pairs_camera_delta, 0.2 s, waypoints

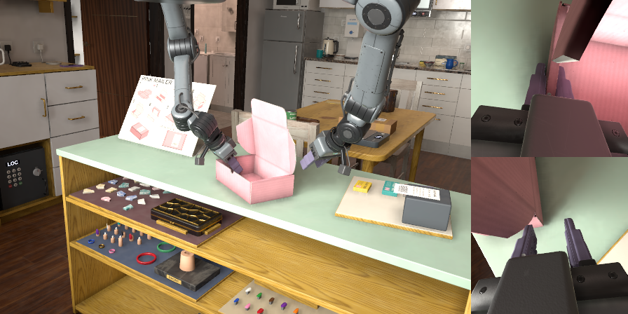R 224 17 1255, -37 46 81, 88 -11 47, 42. L 4 39 1468, 50 67 55, 47 32 -82, 14. Base. Camera 509, 4 -95 -30

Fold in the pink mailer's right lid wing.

R: position x=-4 y=+2 z=-1 | L: position x=+0 y=+3 z=+4 rotation rx=+2.0 ry=-0.4 rz=-0.7 grip=-10 | base forward=+0 left=+0 turn_left=+0.0
